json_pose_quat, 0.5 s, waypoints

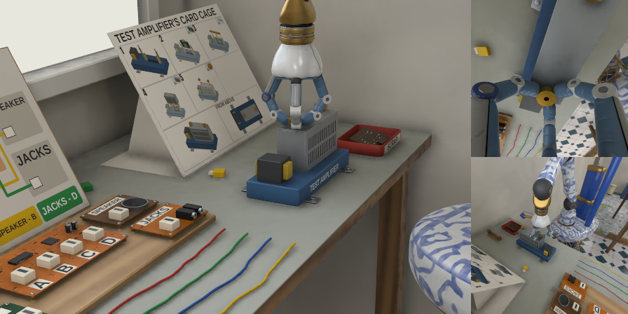R 448 126 112, 0 -1 -100, -98 -18 0, 23, tips 0 -24 133, 14 7 134, -16 9 133. Camera -462 1105 503, 70 -64 -32, -68 -73 -2
{"arm": {"position": [0.448, 0.126, 0.112], "rotation": [0.004, 0.769, -0.639, 0.004], "gripper": 0.023, "thumb": [0.000, -0.024, 0.133], "index": [0.014, 0.007, 0.134], "middle": [-0.016, 0.009, 0.133]}}

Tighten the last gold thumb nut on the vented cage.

{"arm": {"position": [0.449, 0.130, 0.113], "rotation": [0.004, 0.321, -0.947, 0.003], "gripper": 0.006, "thumb": [0.000, -0.016, 0.129], "index": [0.005, 0.004, 0.127], "middle": [-0.007, 0.004, 0.127]}}
